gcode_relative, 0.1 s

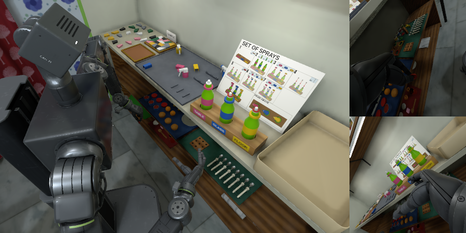R 375 -72 924, -14 99 0, 99 14 0, 81, tips 13 -10 103, 18 89 104, 3 90 105, -11 90 102, -24 88 86. L 191 428 653, 0 0 -100, -95 31 0, 0, tips 13 -34 104, 14 -45 105, 5 -38 53, -9 -36 47, -18 -35 43. Base. Camera 266 -491 1569, 11 69 -71, 98 -20 -4

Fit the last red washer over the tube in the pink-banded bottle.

T1 G91 G1 X-0.1 Y-0.3 Z0.6
T2 G91 G1 X-0.1 Y0.1 Z0.8
